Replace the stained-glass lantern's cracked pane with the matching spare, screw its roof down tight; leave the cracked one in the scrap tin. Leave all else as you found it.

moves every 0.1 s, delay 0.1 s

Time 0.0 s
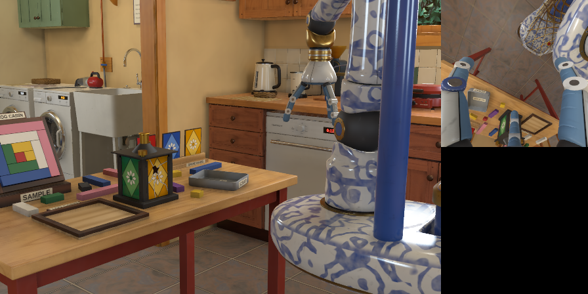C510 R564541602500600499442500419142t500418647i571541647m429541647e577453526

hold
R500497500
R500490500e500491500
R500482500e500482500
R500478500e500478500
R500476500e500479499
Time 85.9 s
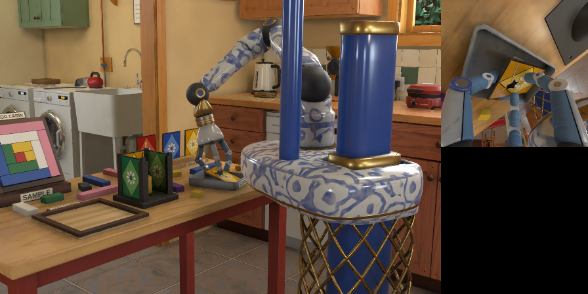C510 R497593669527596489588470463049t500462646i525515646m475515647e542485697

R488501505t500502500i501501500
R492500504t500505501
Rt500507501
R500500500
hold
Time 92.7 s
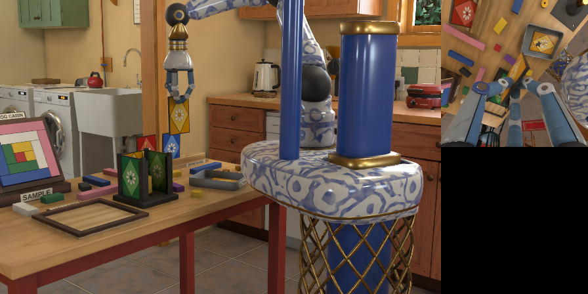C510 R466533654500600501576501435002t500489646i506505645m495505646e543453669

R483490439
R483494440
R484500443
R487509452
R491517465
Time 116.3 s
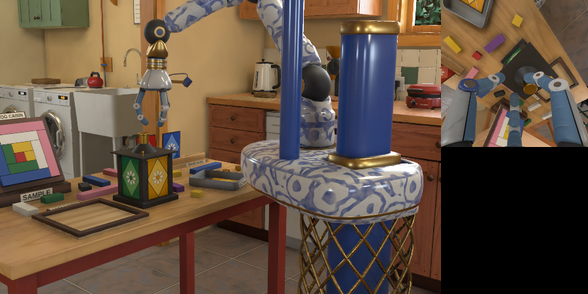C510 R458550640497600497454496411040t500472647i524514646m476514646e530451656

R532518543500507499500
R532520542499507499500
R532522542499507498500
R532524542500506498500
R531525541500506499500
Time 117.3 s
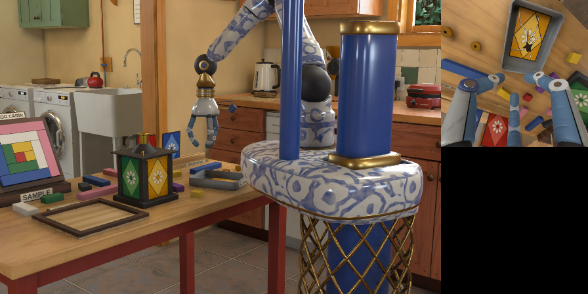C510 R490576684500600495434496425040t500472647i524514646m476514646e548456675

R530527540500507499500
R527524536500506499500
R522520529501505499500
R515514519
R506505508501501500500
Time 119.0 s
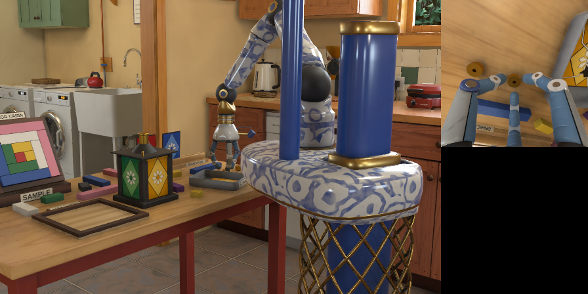C510 R504599702500600495427497432029t500477646i519511645m480511645e549470689

R500506500t500503501m502499501
Rt500503501i498499501m502499501
Rt500504500i496498500m504498500
Rt500502499i498499499m502499499
Rt500505498i494496497m506497497
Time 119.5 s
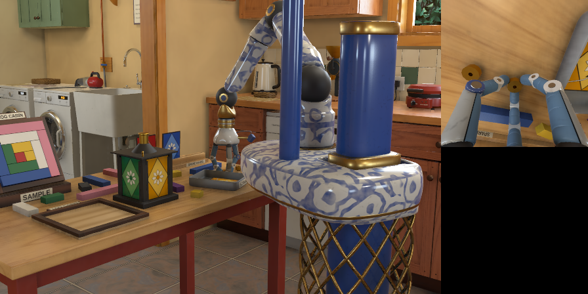C510 R504600702500600495427497432023t500481647i517510647m483510647e548471689

Rt500507497i491495496m508495496
R500497499500499500500
R498485496500493500500
R495472491500486501500i492495496m508496496
R487464479501475501500t500507497
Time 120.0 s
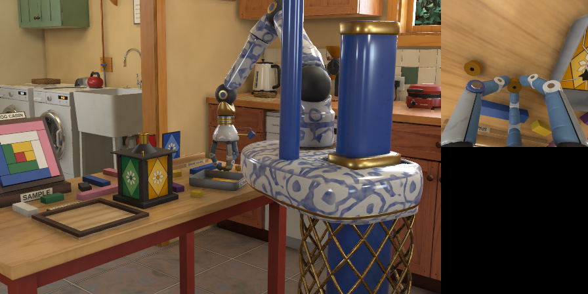C510 R503594700500600495435496424021t500482646i515509646m484509646e550467686

R480462468501465502500t500508497i491494496m510495496
R476463462501460502500t500509496i490493495m511494495
R475466460501460501500
R474468458501460501500i489494494e499490489
R473470457500460501500e498493492
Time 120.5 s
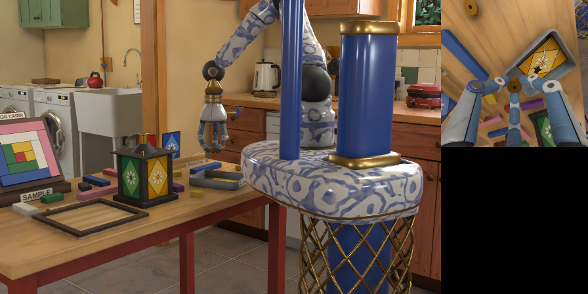C510 R491574679500600499502499400020t500483646i516509646m484509646e551457676

R474472456500460501500e493495493
R473472455500460501500e490498494
R472473456501461500500e487501497
R472474455501460500500e482504499
R472476454500460500500
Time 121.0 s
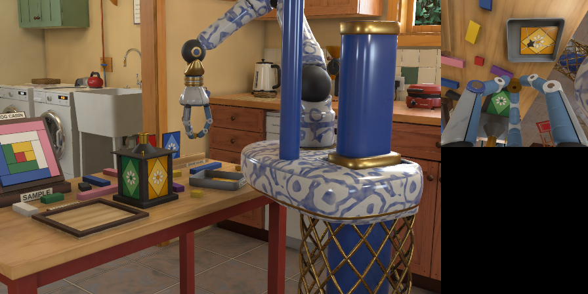C510 R475557652500600501577501436020t500483646i515509646m484509646e545456673

R471478453500460500500
R471479453501461500500
R471480452501460500500
R471483452501460500500
R471487452501461499500
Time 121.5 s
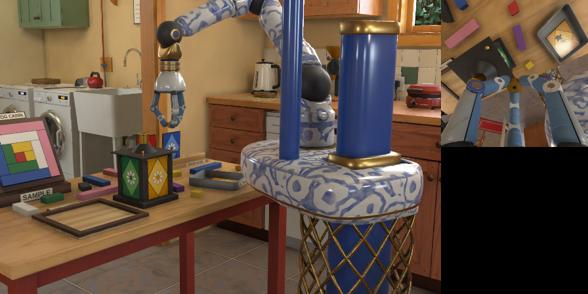C510 R461547628500600503600500499020t500483646i515509646m484509646e526461669

R469494451501460499500
R471502453501461499500
R478515463501465499500
R486525476500472500500
R494518490500484501500
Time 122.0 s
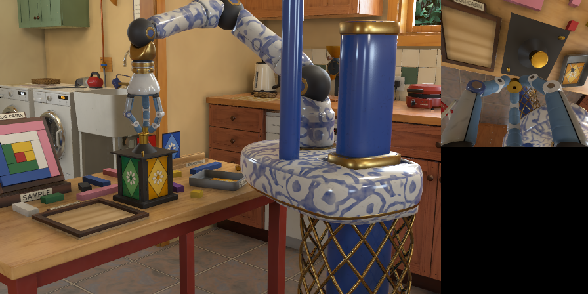C510 R448552606500600505578496563020t500483646i515509646m484509646e504473660

R499507498
hold
hold
hold
R500499500
hold
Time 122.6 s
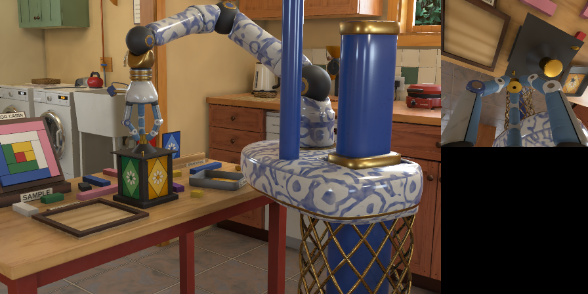C510 R448553605499600505575497566020t500483646i515509646m484509646e503474660

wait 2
R500507501
R499513501
R499514501
R500513500
R500510500
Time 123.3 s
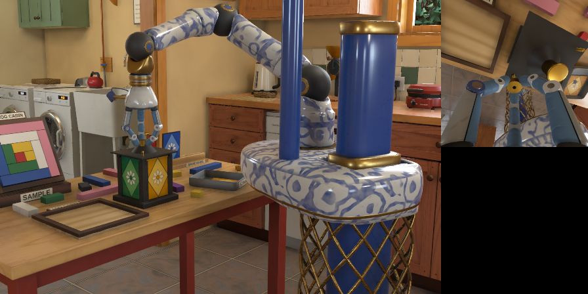C510 R447559606499600505575497566020t500483646i515509646m484509646e502477660

R500506500
R500505500
R501504500
R500504500
R500504500
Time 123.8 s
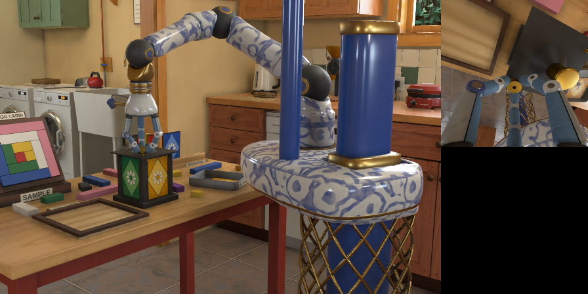C510 R447562606499600505575497566020t500483646i515509646m484509646e501478660

R500504500
R501503500
Re499504503
hold
hold
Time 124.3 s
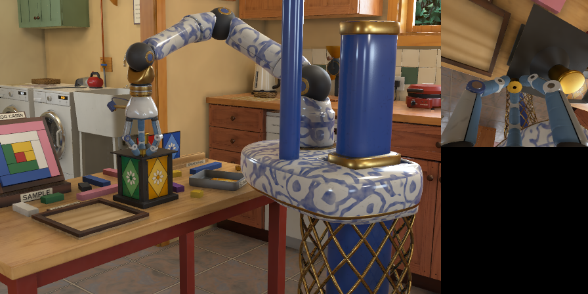C510 R447564606499600505575497566020t500483646i516509646m484509646e500479661

R500500500500522501500
R500501500500546502500i490493495m510493495
R500500500500554503500
R500500501500554503500
R500500501500554503500e504487488
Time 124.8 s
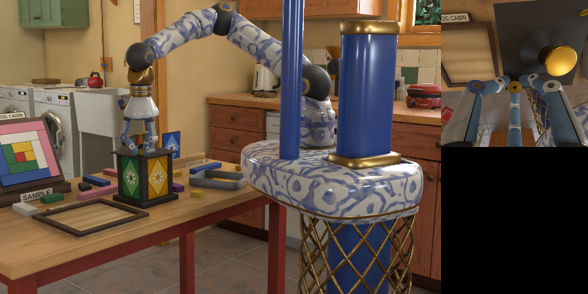C510 R447564606499600506600500507020t500483646i516509646m484510646e502473656

R500500501501554503500
R500500501501554503500i489495495m509492495
R500500501500554504500
R500500501500553504500
R500500501501554504500e503490486
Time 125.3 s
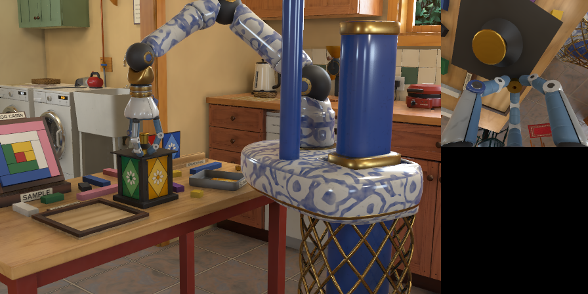C510 R448564606499600507556506418020t500483646i516509646m484510646e505465647

R500500501501554504500
R500500501500554504500
R500500501500554504500
R500500501500554504500
R500500501501554505500
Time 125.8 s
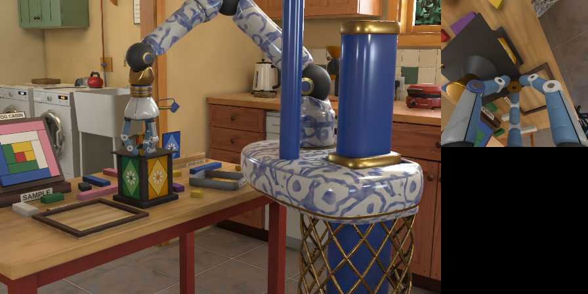C510 R448564605499600508458507410020t500483646i515509646m484510646e507460639

R500500501501555505500
R500500501500554505500
R499500502500553505500
R499500502501554505500
R500500502501554505500
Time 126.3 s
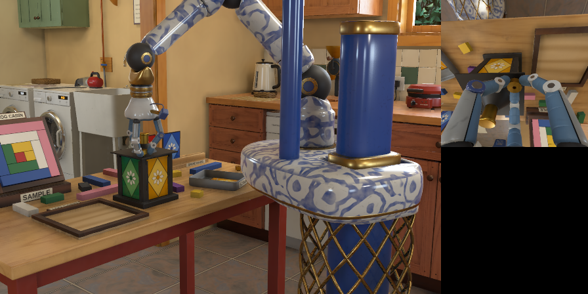C510 R448564605499600509400500491020t500483646i516508646m484509646e509457629

R500500502500554505500
R500500502500554505500i488496495m509492495e502498489
R500501502500554506500
R500501502500554506500
R500500502500554505500
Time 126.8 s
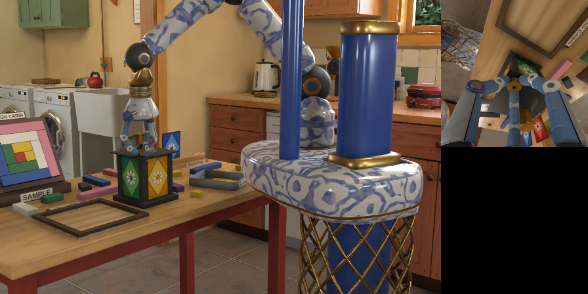C510 R447564605499600510442491581020t500482646i516508646m484508646e511455622

R500500502500554505500
R500500502500555506500
R500500502500554506500i490496496
R500501502500554505500
R500501502500554505500
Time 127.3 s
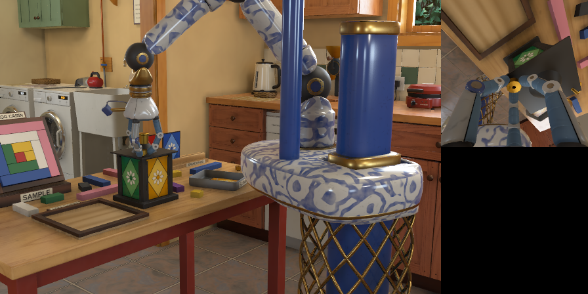C510 R447564605499600510541492591020t500482646i514509646m483508646e512454615

R500501502500554506500
R500501502500550506500m512495495e503501481
R499500502500531503500
R499500501501511501500i493494496
hold
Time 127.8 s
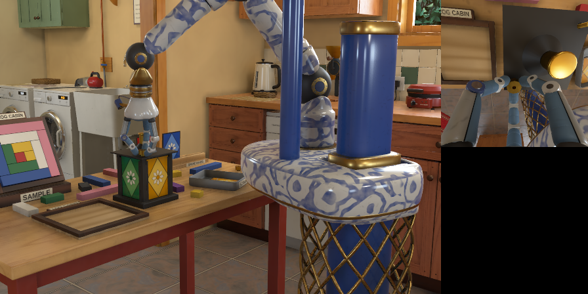C510 R447564605499600510594498534020t500483646i514510646m482509646e514454608

hold
R500500500500500500500i491495495m512493494
hold
hold
hold
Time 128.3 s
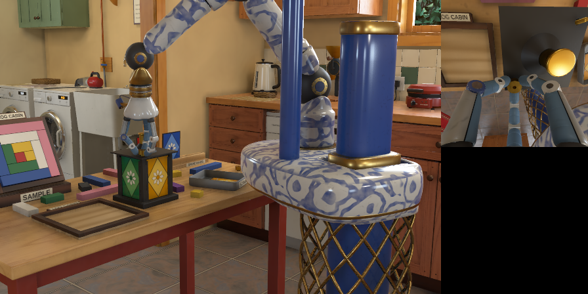C510 R447564605499600510594498533020t500483646i515509646m483509646e514454608

R500500500500500500500
hold
hold
hold
R500500500500500500500
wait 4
R500500501501498500500t500504498i494498497m506496497
R500501502501495499500t500501500i499500500m501500500e500501496
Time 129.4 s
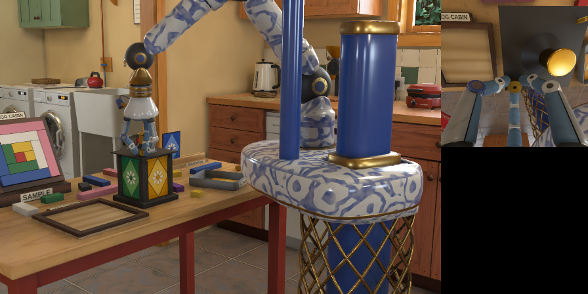C510 R447564605499599510594498534020t500483646i515509646m483509646e514454608

R500501502501487498500t500499500i501500500m500501500
R500500501500477498500t500499500i502501500m500501500
R501499501500463496500t500498500i503501500m499501500
R501497501501450495500t500498499i503502500m499501499
R501497500501445494500t500497499i503502500m498502499
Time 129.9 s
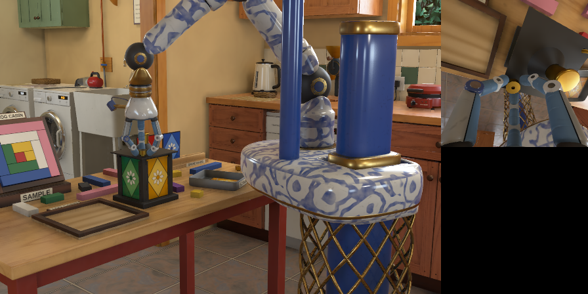C510 R447564606499599511560492580027t500479647i517510646m480511646e513454611

R501498499500445494500
R500499500500444494500m501500500
R500499500501444494500i501500500m501499500
R500500500501444494500t500501500
R500500500500444494500i501501500
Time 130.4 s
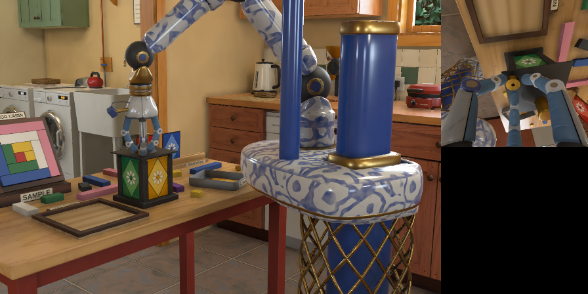C510 R447563605499599511448490585030t500477646i520511646m480511646e512454618

R500500500500444494500t500500501i501501500m500500501
R501500500500444494500
R501500500501444494500t500499500i501500500
R500500500501445494500t500499500m500501500
R500500500500444494500
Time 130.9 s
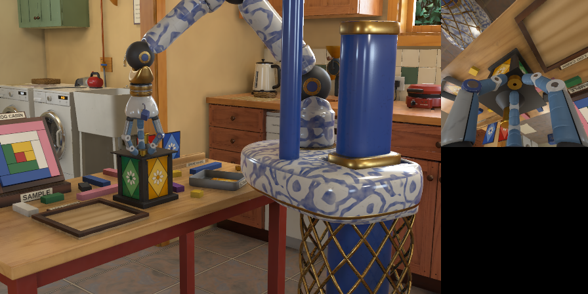C510 R448563605499599511400498505031t500476646i521512646m480511647e510455625

R500500500500444494500m499501500
R500500500501444494500t500499500
R500500499501444494500
R500500499500444494500
R500500500500444494500
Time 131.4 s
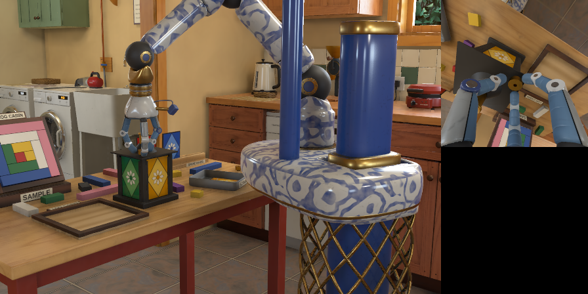C510 R447563605499599510449508414033t500475646i521512646m479512647e508458633

R500500500501444494500
R501500500501444494500
R500500500500444495500
R501500500500444495500
R500500500501444494500
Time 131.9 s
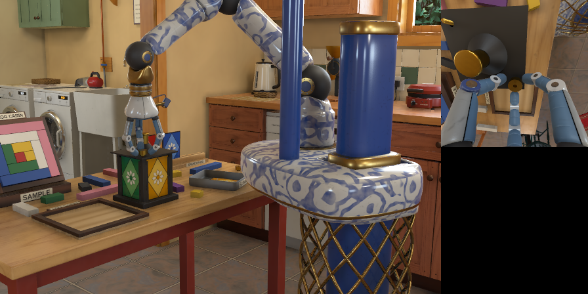C510 R447563606499599510552509415033t500475646i521512646m479512647e506462642

R500500500501444494500
R500500500500444494500
R501500500500444495500
R501501499501444495500e494514516
R500502499501444494500t500502500i499500500m501499500
